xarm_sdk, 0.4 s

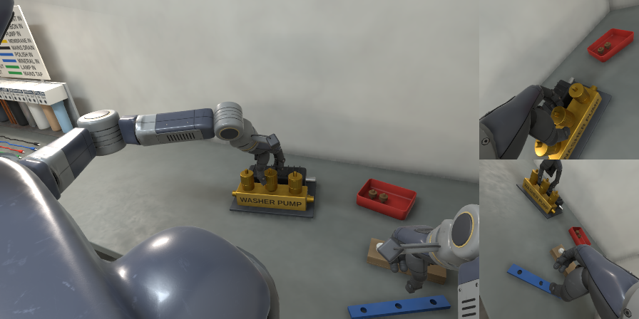R 447 -339 96, 0 0 -100, 84 54 0, 28, tips 15 26 125, 24 68 126, 7 69 126, -10 41 66, -22 39 59. L 616 26 108, 0 0 -100, -99 15 0, 42, tips 15 -18 124, 24 -75 125, 6 -76 125, -10 -41 62, -22 -40 55. Base. Camera -1 -333 594, 69 51 -51, 54 -84 -11
right.set_servo_cartesian([447.0, -339.1, 95.7, 179.8, -0.1, 122.8])
right.set_gripper_position(245)
right.move_thumb(14.9, 25.5, 124.7)
right.move_index(24.0, 67.8, 125.5)
right.move_middle(6.8, 68.6, 125.7)
right.move_ring(-9.7, 40.5, 66.0)
right.move_little(-21.5, 39.3, 59.1)
left.set_servo_cartesian([616.4, 26.2, 108.1, 180.0, -0.3, -98.8])
left.set_gripper_position(372)
left.move_thumb(14.6, -18.4, 124.4)
left.move_index(23.8, -74.9, 124.9)
left.move_middle(5.8, -75.7, 125.0)
left.move_ring(-10.3, -40.9, 62.4)
left.move_little(-21.6, -40.2, 55.2)
base.move(0.0, 0.0, 0.0)

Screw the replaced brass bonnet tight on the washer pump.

right.set_servo_cartesian([446.9, -339.5, 95.5, 179.8, -0.1, 122.8])
right.move_thumb(14.8, 25.7, 124.7)
right.move_index(24.0, 67.9, 125.5)
right.move_middle(6.7, 68.6, 125.7)
right.move_ring(-9.8, 40.6, 65.8)
right.move_little(-21.4, 39.3, 59.2)
left.set_servo_cartesian([617.2, 25.7, 107.0, 179.6, 0.0, -49.6])
left.set_gripper_position(375)
left.move_thumb(14.8, -18.3, 124.4)
left.move_index(23.8, -75.9, 124.9)
left.move_middle(5.7, -75.8, 125.0)
left.move_ring(-10.3, -40.0, 65.9)
left.move_little(-21.0, -38.8, 59.5)
base.move(0.1, 0.1, 0.0)
